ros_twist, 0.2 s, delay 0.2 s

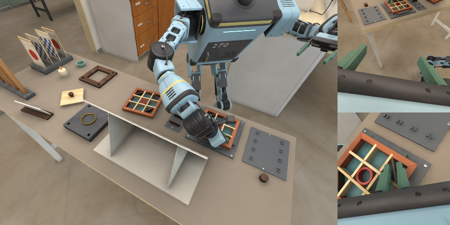R 636 -207 34, -7 69 -72, 99 10 0, 13. L 369 297 199, 36 -78 -52, -93 -32 -17, 110. Base. Camera 970 -506 623, -65 12 -75, 17 98 1

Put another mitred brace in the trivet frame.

right_twist: {linear: {x: 0.000, y: -0.001, z: 0.067}, angular: {x: 0.00, y: 0.00, z: 0.00}}
right_gripper: {position: 0.019}
left_twist: {linear: {x: 0.000, y: 0.000, z: 0.000}, angular: {x: 0.00, y: 0.00, z: 0.00}}
left_gripper: {position: 0.110}
cmd_vel: {linear: {x: 0.000, y: 0.000}, angular: {z: 0.00}}
